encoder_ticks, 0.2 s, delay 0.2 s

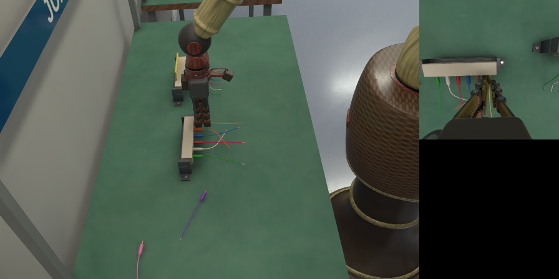R joints -14 30 31 84 -1 35 -1, 623 144 60, 1 0 -100, 26 -97 1, 8. Torso joints 251. Base. Camera 336 948 879, 22 -65 -73, -97 -25 -7
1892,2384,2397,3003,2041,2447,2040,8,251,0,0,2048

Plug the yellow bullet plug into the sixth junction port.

1892,2385,2397,3003,2042,2448,2039,23,251,0,0,2048
